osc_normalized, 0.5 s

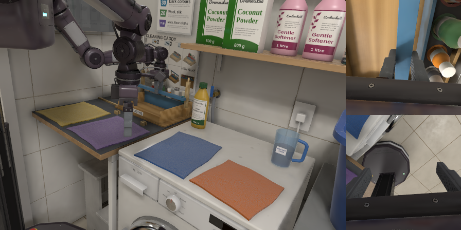R 384 -222 1044, 0 0 -100, 0 -100 0, 110. L 568 423 969, 0 0 -100, 77 64 0, 23. Base. Camera 367 -879 1321, 21 91 -35, 98 -19 8

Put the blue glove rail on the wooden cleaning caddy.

[0.000, 0.000, 0.000, 0.000, 0.000, 0.000, -1.00, 0.000, -0.004, 0.326, 0.044, -0.066, 0.001, 1.00, 0.000, 0.000, 0.000]
